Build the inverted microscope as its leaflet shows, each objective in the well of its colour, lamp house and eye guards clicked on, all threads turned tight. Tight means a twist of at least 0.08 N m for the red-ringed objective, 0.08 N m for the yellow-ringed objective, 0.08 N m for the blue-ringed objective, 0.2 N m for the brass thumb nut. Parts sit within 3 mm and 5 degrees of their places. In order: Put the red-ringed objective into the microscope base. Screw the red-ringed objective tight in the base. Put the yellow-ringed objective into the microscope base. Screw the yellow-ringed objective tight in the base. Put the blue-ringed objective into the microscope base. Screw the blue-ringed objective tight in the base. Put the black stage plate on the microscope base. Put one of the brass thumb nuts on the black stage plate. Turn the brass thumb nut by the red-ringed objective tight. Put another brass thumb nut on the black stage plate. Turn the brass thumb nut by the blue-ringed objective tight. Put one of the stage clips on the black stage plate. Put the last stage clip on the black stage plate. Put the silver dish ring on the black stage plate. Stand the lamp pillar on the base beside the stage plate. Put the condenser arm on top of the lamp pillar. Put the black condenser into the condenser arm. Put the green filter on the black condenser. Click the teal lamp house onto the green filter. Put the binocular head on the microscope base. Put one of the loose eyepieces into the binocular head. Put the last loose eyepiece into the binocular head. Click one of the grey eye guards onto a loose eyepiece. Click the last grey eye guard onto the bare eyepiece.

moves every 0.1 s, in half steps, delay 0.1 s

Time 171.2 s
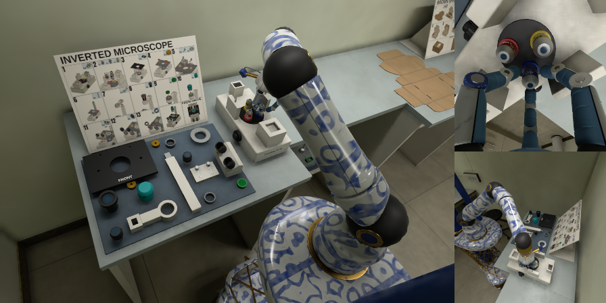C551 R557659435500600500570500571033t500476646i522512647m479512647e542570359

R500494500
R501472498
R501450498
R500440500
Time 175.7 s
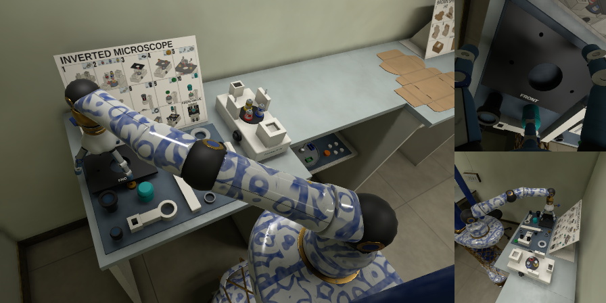C551 R439671373501600500589499546142t500418647i571541646m429541646e507604329

hold
hold
hold
R499498502
hold
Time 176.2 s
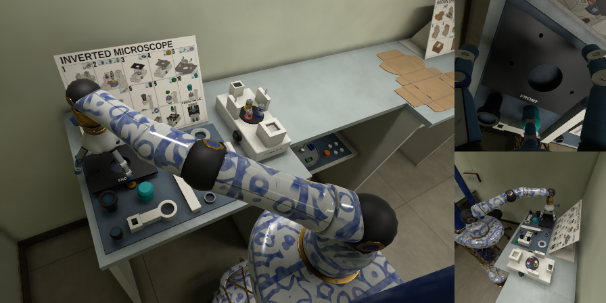C551 R439671373500600500589500546142t500418647i571541646m429541646e507604329

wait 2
Rt500498499i502501500m499500500
Rt500491495i508505496m492504496
Rt500481488i516510490m484509490
Rt500477483i521512484m479512484
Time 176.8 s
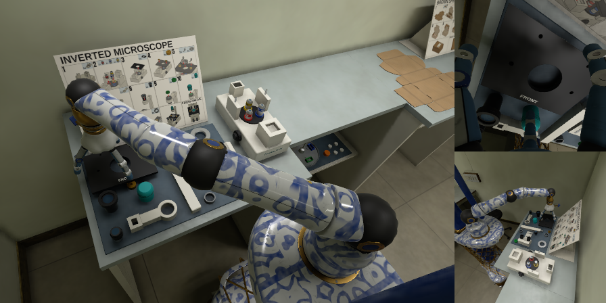C551 R439671373500600500589500546142t500413644i575543645m425543645e507604329

Rt500481484i518510485m482511485
Rt500489490
Rt500496496
Rm498501498
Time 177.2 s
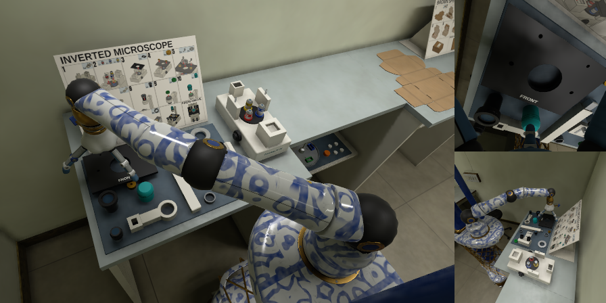C551 R439671373500600500589500546142t500391627i594554630m406555630e507604329

hold
R500502500t500506505i495497504m505497504
R500508500t500511509
R500514500i495497503
R501514498t500505504i496498502m504497502
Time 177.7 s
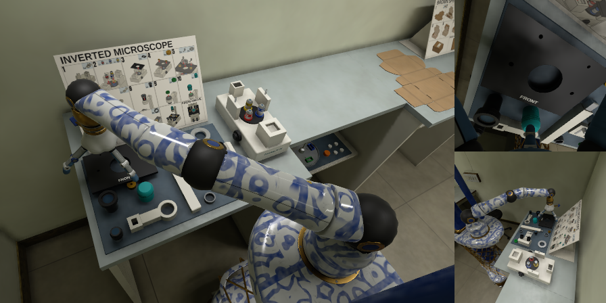C551 R439672373500600500589500546142t500396631i591552632m409553632e507604329

R501514498501498503500t500502502i496498502m504498502
R501514498i497498503m504498503
R500516500500500500500t500503502i495497504m503498503
R500520500t500511506i485492509m513492508
